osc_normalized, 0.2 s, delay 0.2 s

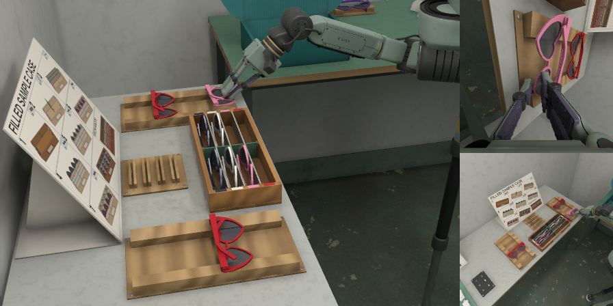R 705 -216 32, 71 19 -68, 66 17 73, 14. Base. Camera 582 1171 693, 8 -85 -52, -100 -7 -3

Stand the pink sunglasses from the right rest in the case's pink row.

[0.000, 0.000, 0.000, 0.000, 0.000, 0.000, 1.00, 0.000, 0.000, 0.000]
